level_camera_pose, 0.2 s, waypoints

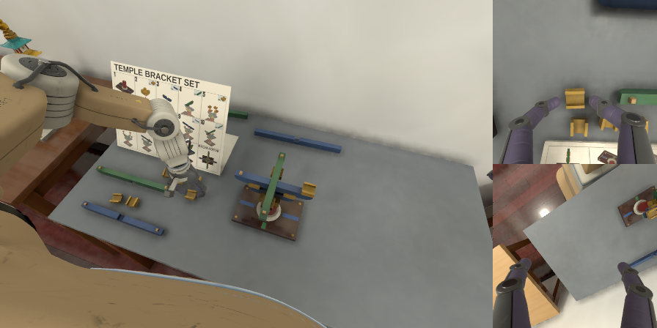R 401 278 124, 0 100 -1, -61 1 79, 126, tips 0 -74 146, 0 74 147. L -180 670 363, 0 100 0, -97 0 24, 42, tips 0 29 146, 0 -29 146. Base. Head 23 54. Camera 700, 0 82 58, 100 0 0
R600570281500600499439501579126t500500500i500500500 L455667341500600500403500524042t500500500i500500500 B500500500 E500500

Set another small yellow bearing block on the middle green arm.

L455670341500600500403500524036t500495500i500505500
